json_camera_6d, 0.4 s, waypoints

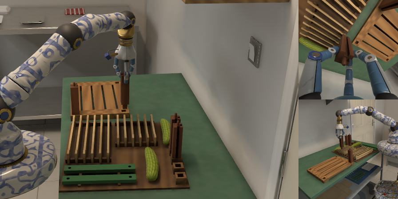R -103 -99 1864, -5 87 49, -16 -49 86, 26, tips 0 -35 148, 11 9 147, -10 9 148. Base. Camera 956, 2 -90 -43
{"arm": {"position": [-0.103, -0.099, 1.864], "rotation": [-0.985, 0.041, -0.165, -0.164, -0.489, 0.857], "gripper": 0.026, "thumb": [0.000, -0.035, 0.148], "index": [0.011, 0.009, 0.147], "middle": [-0.010, 0.009, 0.148]}, "base": [0.000, 0.000, 0.000]}

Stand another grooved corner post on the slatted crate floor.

{"arm": {"position": [-0.103, -0.099, 1.864], "rotation": [-0.987, 0.039, -0.156, -0.155, -0.485, 0.861], "gripper": 0.011, "thumb": [0.000, -0.010, 0.139], "index": [0.006, -0.007, 0.141], "middle": [-0.006, -0.007, 0.141]}, "base": [0.000, 0.032, -0.005]}
